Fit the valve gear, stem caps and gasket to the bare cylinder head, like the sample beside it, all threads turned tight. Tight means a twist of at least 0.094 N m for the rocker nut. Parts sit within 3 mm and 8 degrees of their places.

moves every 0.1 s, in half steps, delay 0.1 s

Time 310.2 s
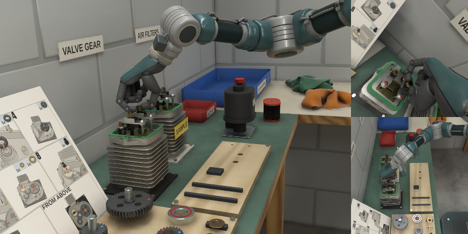C516 R476562479500600500403500525000t510537606i526555607m507545572r490541564l478540558e571526516

Ri496496497
Rt505503498
Rt506503498i495496497
Rt506503498
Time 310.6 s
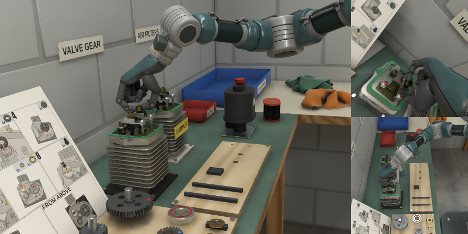C516 R476562479500600500403500525000t512536606i524557608m507545572r490541564l478540558e571526516

Rt506504497i497495497
hold
Rt502499500i499500500
Rt502498500i500503500
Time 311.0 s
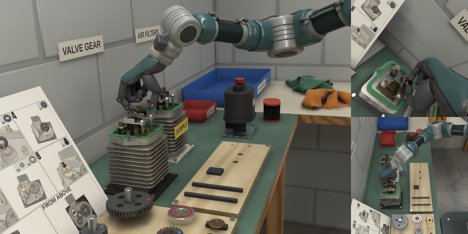C516 R476562479500600500403500525002t518535606i519558608m507545572r490541564l478540558e571526516

Rt501497499i499504499
Rt500498499i501503499
Rt495500500i505501500
Rt490501500i508498500
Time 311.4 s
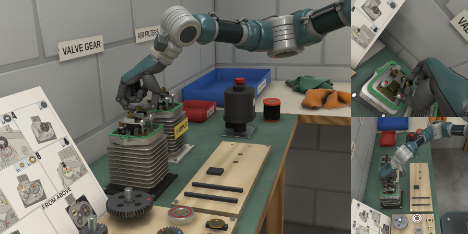C516 R476562479500600500403500525006t519532605i518561607m507545572r490541564l478540558e571526516

Rt489502500i508497500
Rt494503500i505496500
Rt499505500i500495499
Rt504507499i497493498
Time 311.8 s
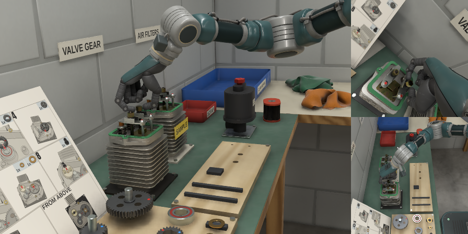C516 R476562479500600500403500525004t509533605i527559607m507545572r490541564l478540558e571526516

Rt505507499i496493498
Rt505504499
Ri496496498
Rt505502498
